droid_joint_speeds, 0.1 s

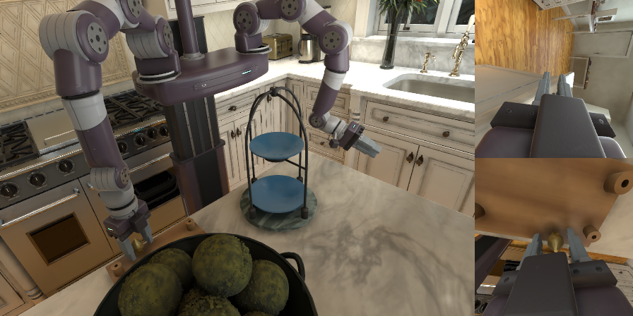R joints 49 57 37 83 -3 3 -69, 279 -444 44, -1 0 -100, 38 -92 -1, 52. L joints 21 78 37 79 -1 -79 74, 484 343 61, 85 30 -44, 49 -12 86, 18. Torso joints 989. Base. Camera 863 -527 587, -69 51 -51, 63 77 -10

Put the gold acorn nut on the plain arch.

[0.00, 0.01, 0.00, -0.01, -0.01, 0.01, 0.01, 0.88, 0.00, 0.00, 0.00, 0.00, 0.00, 0.00, 0.00, 0.81, 0.000, 0.000, 0.000, 0.00]
